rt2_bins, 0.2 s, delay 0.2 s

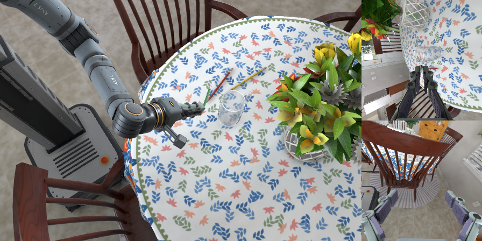R 599 -325 263, 30 82 -48, 95 -19 26, 106. L 440 462 223, 7 79 -61, 5 -61 -79, 6. Camera 716 248 997, -33 19 -93, 56 83 -3

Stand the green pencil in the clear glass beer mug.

0 128 128 128 128 128 128 0 127 142 147 119 80 151 255
